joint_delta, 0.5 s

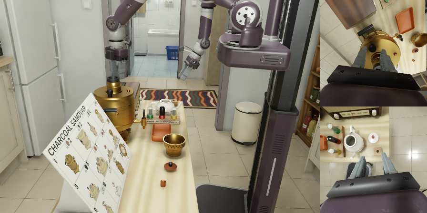R joints 31 5 96 76 126 29 3, 343 -259 185, 47 17 -87, 35 -94 0, 46. L joints -5 59 7 69 0 45 69, 573 145 281, 0 0 -100, -90 44 0, 40. Torso joints 853. Base. Camera 122 1208 608, 21 -90 -38, -97 -24 2

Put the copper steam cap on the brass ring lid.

R499501499500500500501500 L563305541681569438576500 B500500500
